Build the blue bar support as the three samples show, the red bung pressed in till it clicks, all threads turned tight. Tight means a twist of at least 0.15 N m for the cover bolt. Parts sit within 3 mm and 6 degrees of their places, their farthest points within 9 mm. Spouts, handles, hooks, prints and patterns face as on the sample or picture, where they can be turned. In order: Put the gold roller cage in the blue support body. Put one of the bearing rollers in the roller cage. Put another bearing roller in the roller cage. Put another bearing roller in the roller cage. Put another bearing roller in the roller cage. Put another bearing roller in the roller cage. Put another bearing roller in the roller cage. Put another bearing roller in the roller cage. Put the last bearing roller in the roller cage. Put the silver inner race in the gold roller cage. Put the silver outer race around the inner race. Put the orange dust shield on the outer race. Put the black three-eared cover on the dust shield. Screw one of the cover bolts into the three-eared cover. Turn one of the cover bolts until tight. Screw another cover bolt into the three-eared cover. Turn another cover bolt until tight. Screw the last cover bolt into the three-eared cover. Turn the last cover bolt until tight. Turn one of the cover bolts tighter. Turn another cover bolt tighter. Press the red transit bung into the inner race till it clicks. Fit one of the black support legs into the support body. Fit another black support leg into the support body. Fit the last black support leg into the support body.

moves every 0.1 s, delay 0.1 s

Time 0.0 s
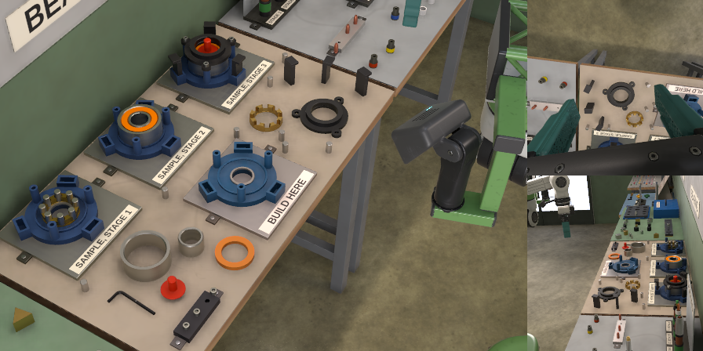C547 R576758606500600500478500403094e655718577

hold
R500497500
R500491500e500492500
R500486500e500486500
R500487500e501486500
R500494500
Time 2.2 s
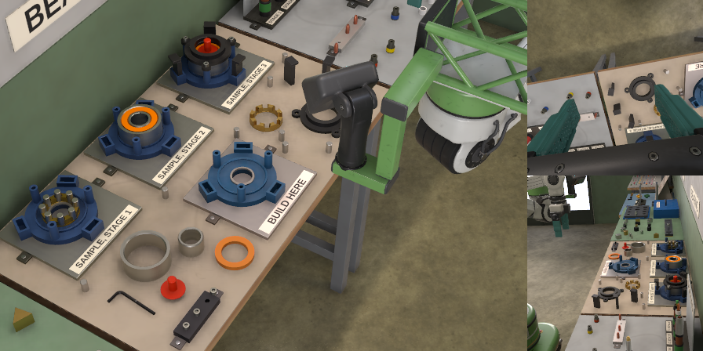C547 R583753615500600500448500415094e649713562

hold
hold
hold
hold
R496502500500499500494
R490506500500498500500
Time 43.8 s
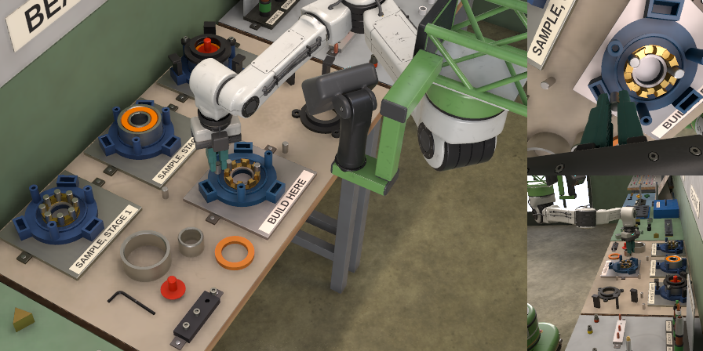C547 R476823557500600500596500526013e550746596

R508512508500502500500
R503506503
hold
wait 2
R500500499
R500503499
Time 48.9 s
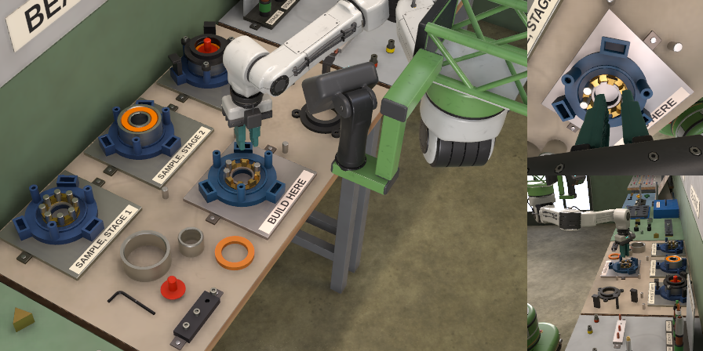C547 R493819571499600500593500536020e572743601

R539515533500491500500e547507501
R531522526500491500500e536511500
R522526519500491500500e522513499
R512523510500492500500
R505515504500494500500
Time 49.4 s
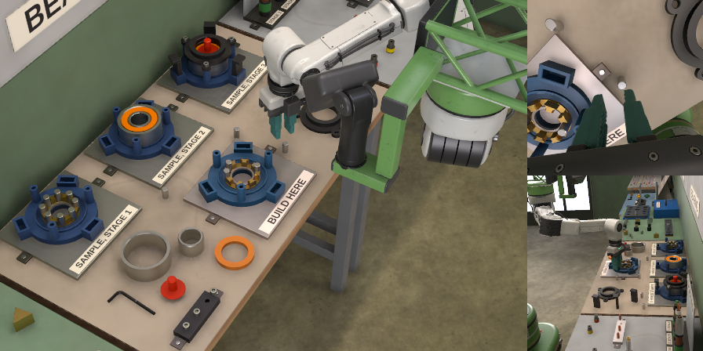C547 R511828586500600500586500551025e593747602

R501507501500496499500
hold
R500500499500500500500
hold
R500500500
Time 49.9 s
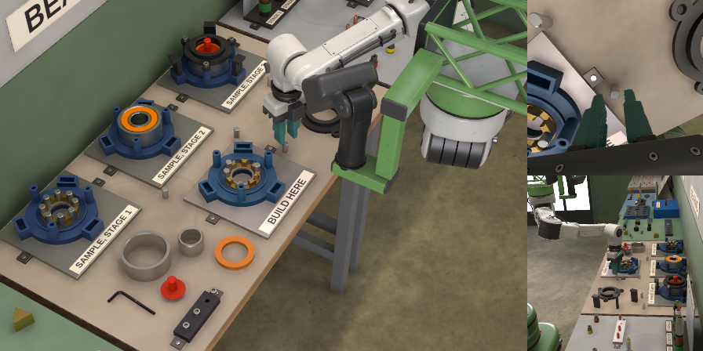C547 R512832587500600500583500556025e594750602

R499502500
R499506501501500501500
R500511501
R500515500500500500485
R500513500
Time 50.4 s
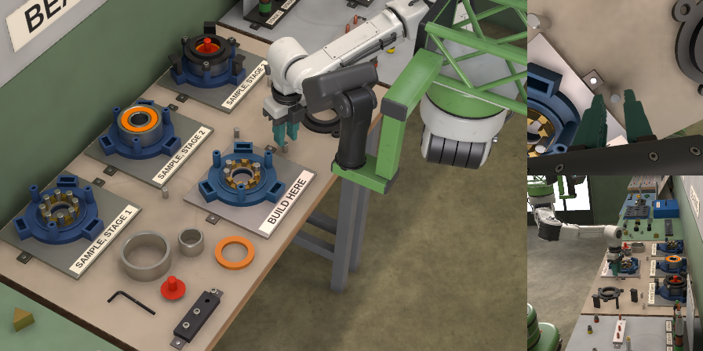C547 R512835588499600500583500556025e594752602

R500509500
hold
hold
hold
hold
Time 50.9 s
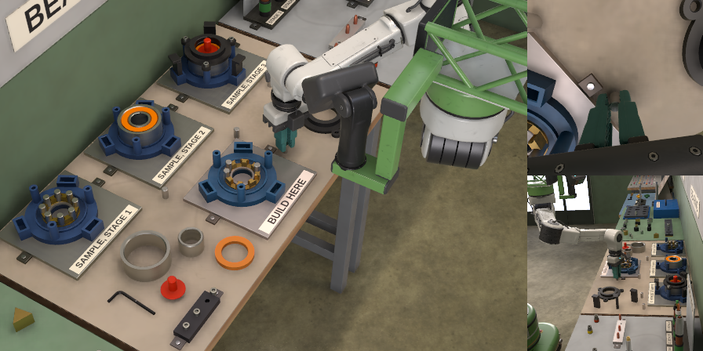C547 R512839588500600500583500556013e593755602

hold
R500500500500500500497
R500500500500500500497
R500500500500500500497
R500499500500500500505
hold
R500494499
R500487499
R499475499500497500500
R496466497500493500500
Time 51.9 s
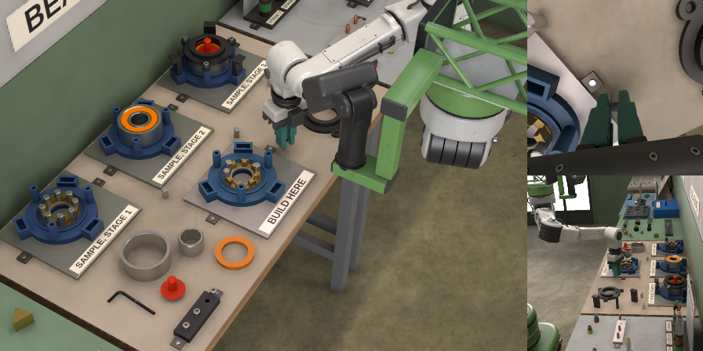C547 R512835587500600500583500556013e593753602

R488461488500490500500e487472499
R478463478500487500500e476475500
R468475469500486500500e462486500
R463491466500486500500e455498500
R468510471500486499500e458508499
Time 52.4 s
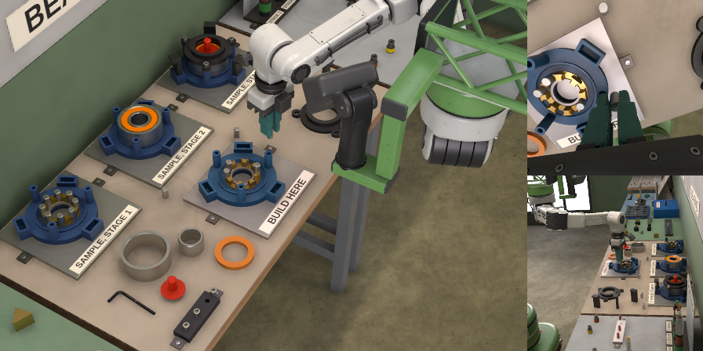C547 R501819577500600500569500573013e584741602

R476519479500487500500
R487520488500489500500
R494514495500491501500
R499508498500494501500
hold
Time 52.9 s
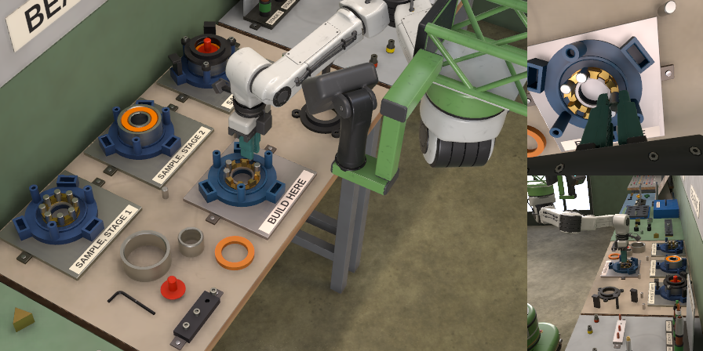C547 R492827570500600500552500585013e570747601

R500500500500500500500
hold
hold
R501501499
R501504499
R500505499
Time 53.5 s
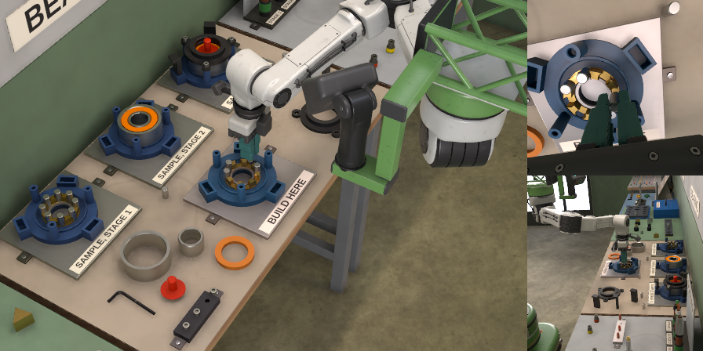C547 R492828569500600500552500586013e570748601

R500505500
R500506500
R500506500
R500506500
R500505500
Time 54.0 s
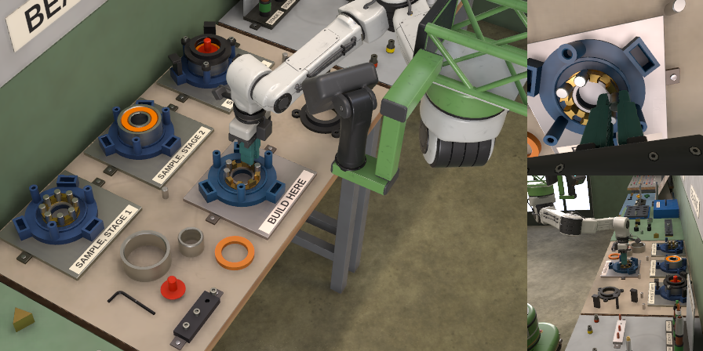C547 R492831569500600501552500586013e569750601

R500504500
R500502500
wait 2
R500499499
R501498499
hold
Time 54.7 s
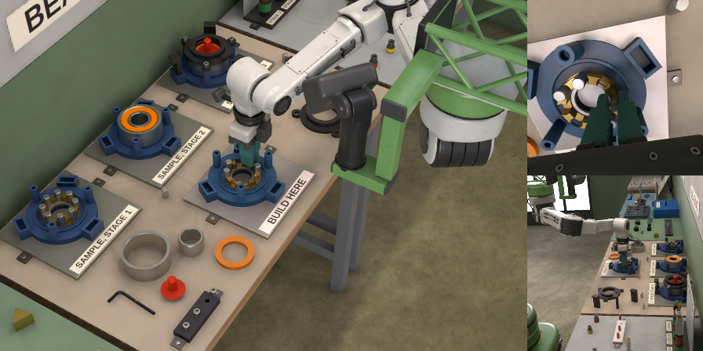C547 R492832569500600501552500586013e569751601

hold
R500499500
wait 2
R500500500
R500501500
R500502500
R500502500
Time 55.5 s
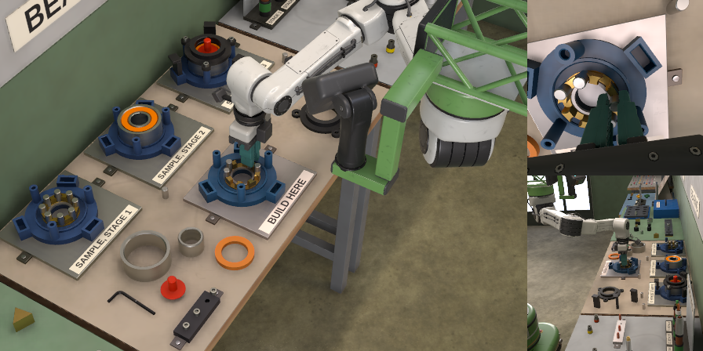C547 R492832569500600500552500586013e569751601

hold
hold
R500500500
hold
hold
hold
R500500500500500500510
R500500500500500500507
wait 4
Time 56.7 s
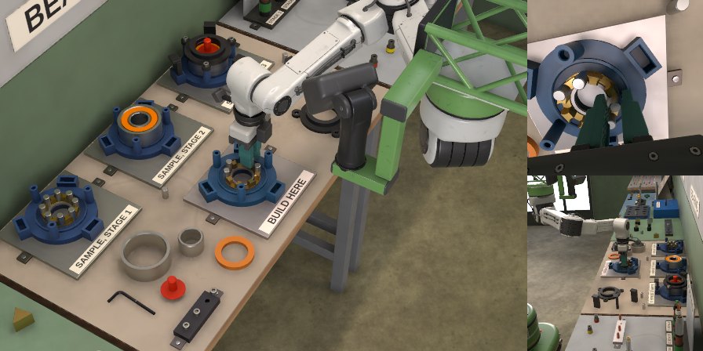C547 R492833569500600500552500586020e569751601

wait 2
R500495499
R500489499
R499478502
R498470508
R493476525
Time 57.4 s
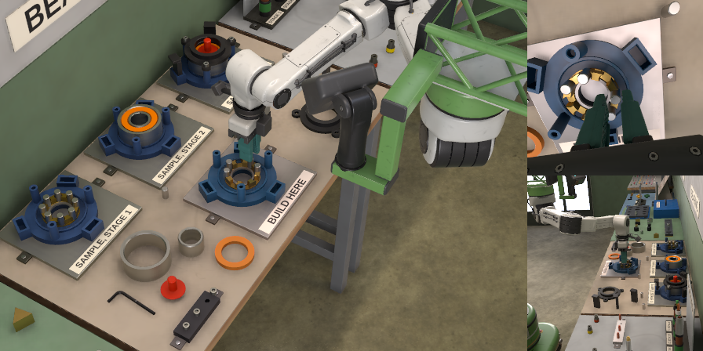C547 R492826570500600500552500586020e570749601

R488489543500500500506
R486503551e499502500
R487511550e496508500
R489518542500500500500e494513500
R491521532e491513499
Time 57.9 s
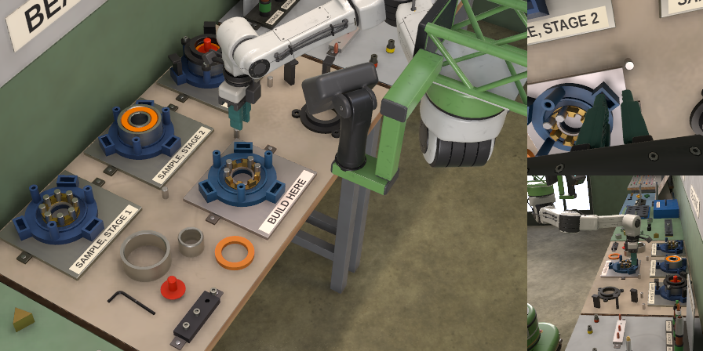C547 R486825593500600500552500586022e570747601

R494519519e494511500
R498514508
R500506502
R500504500
hold
